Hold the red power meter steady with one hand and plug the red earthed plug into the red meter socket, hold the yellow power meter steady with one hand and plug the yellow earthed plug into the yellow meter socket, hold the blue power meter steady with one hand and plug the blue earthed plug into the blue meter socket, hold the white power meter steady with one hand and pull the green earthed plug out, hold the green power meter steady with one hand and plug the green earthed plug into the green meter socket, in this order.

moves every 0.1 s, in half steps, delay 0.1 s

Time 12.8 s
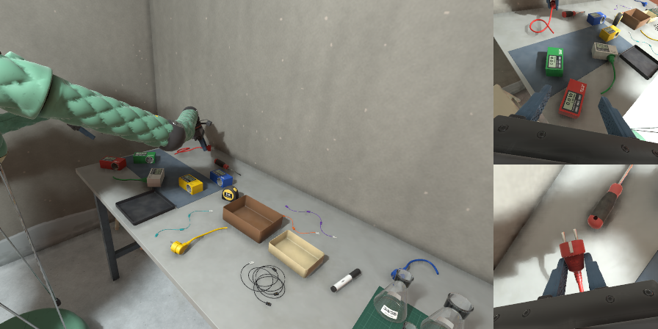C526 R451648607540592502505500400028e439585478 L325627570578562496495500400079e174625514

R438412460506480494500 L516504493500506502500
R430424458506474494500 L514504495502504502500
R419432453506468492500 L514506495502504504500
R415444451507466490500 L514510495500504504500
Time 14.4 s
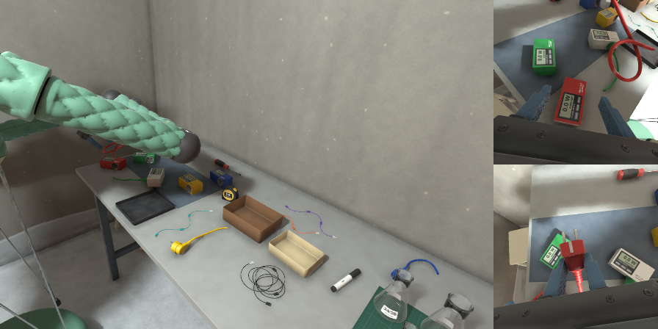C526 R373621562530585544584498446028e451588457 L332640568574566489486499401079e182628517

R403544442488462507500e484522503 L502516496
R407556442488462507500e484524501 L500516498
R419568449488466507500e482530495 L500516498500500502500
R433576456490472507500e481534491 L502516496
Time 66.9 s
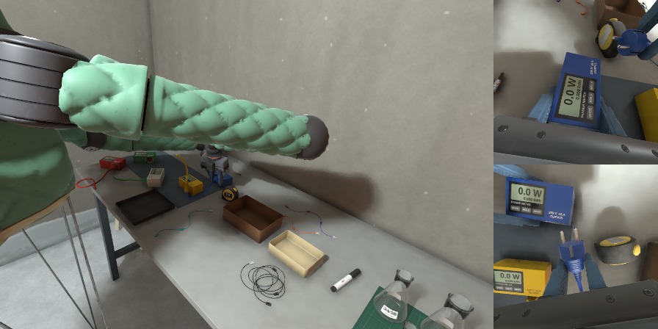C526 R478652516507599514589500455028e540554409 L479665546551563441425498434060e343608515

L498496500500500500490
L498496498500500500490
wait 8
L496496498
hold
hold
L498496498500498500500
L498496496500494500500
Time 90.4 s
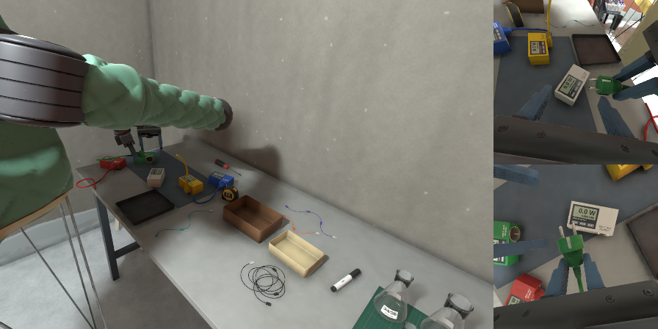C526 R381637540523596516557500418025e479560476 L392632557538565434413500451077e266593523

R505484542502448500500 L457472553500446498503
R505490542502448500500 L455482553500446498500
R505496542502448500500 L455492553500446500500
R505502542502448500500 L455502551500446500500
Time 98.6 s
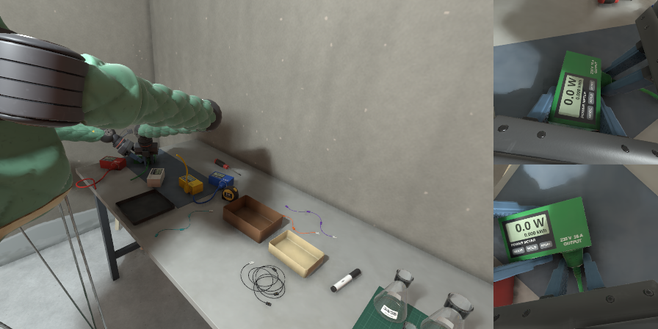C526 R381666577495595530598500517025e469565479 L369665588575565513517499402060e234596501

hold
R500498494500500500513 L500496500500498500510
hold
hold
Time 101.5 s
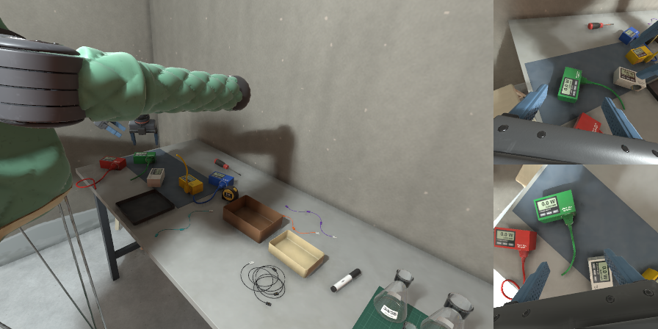C526 R387628555495596529598500517090e493543471 L349626582575565514519499402090e210568496

hold
R502496496
hold
hold
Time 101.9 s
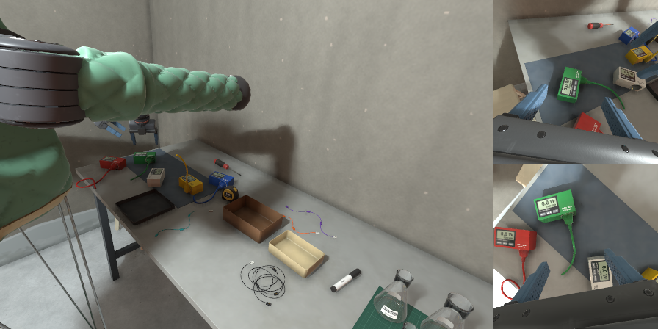C526 R387628555495596529598500517090e493543471 L349626582575565514519499402090e210568496

hold
hold
hold
hold
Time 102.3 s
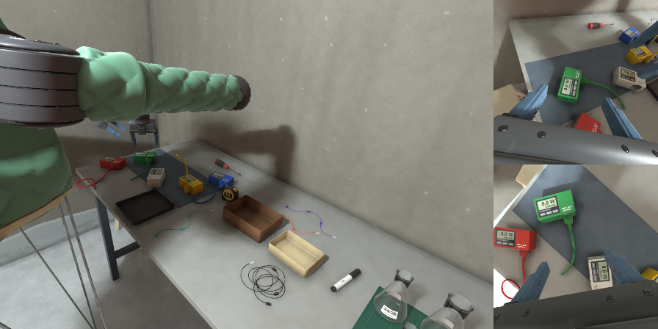C526 R387628555495596529598500517090e493543471 L349626582575565514519499402090e210568496

done
